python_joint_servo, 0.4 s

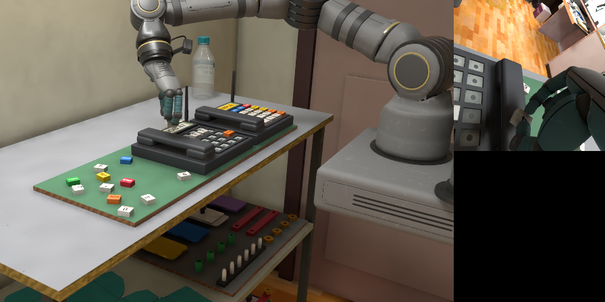R joints 12 67 71 67 -24 86 -98, 439 249 786, 0 0 -100, -80 60 0, 5, tips 14 26 90, 16 49 92, 6 38 52. Torso joints 383. Base. Camera -121 992 1094, 47 -80 -36, -85 -52 4
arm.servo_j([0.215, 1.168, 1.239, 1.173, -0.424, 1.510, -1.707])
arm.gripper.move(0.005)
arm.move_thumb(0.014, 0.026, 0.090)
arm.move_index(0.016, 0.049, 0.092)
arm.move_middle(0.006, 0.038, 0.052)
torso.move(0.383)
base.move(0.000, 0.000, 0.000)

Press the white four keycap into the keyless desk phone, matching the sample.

arm.servo_j([0.176, 1.193, 1.237, 1.225, -0.551, 1.766, -2.130])
arm.gripper.move(0.000)
arm.move_thumb(0.015, 0.032, 0.088)
arm.move_index(0.016, 0.044, 0.089)
arm.move_middle(0.006, 0.038, 0.053)
